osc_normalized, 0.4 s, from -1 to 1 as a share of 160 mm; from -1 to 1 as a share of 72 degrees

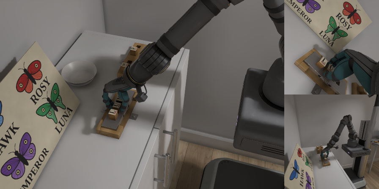R 513 205 44, 0 1 -100, 100 0 0, 18, tips 14 23 104, 18 54 105, 3 54 106. Base. Camera 229 804 728, 23 -68 -70, -95 -32 -1

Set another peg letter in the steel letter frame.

[0.001, -0.005, 0.130, 0.000, 0.000, -0.004, 0.27, 0.001, -0.036, 0.001, 0.001, 0.042, 0.001, 0.000, 0.039, 0.001, 0.000, 0.000, 0.000]
